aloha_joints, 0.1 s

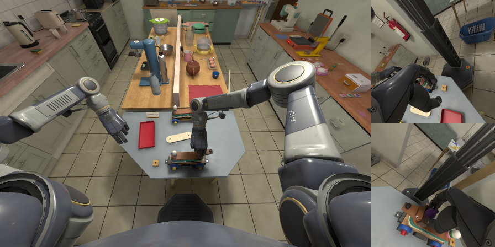R joints 10 92 -129 75 -44 77 44, 369 -76 191, 0 1 -100, -100 -1 0, 19, tips 16 28 124, 23 62 125, 7 63 125, -11 43 56, -22 42 51. L joints 62 85 -98 79 118 -100 -119, 390 305 281, 0 0 -100, 74 68 0, 35, tips 15 -21 124, 24 -72 125, 6 -72 125, -10 -40 66, -22 -39 60. Torso joints 758. Base. Head 0 54. Camera 108 2 789, 58 0 -82, 0 -100 0
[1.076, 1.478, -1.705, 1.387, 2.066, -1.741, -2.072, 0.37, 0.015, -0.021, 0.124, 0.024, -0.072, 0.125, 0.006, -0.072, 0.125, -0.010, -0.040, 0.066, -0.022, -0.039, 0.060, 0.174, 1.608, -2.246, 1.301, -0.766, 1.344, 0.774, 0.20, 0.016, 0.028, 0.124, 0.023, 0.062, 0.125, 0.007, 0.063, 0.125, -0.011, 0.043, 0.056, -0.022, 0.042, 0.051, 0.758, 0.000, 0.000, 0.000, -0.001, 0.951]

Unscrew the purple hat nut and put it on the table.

[1.077, 1.478, -1.705, 1.388, 2.066, -1.741, -2.072, 0.37, 0.015, -0.022, 0.124, 0.024, -0.072, 0.125, 0.006, -0.072, 0.125, -0.010, -0.040, 0.067, -0.021, -0.039, 0.059, 0.054, 1.592, -2.218, 1.294, -0.956, 1.490, 0.537, 0.04, 0.016, 0.041, 0.121, 0.023, 0.056, 0.123, 0.006, 0.057, 0.123, -0.011, 0.043, 0.056, -0.022, 0.042, 0.051, 0.758, 0.000, 0.000, 0.000, -0.002, 0.949]
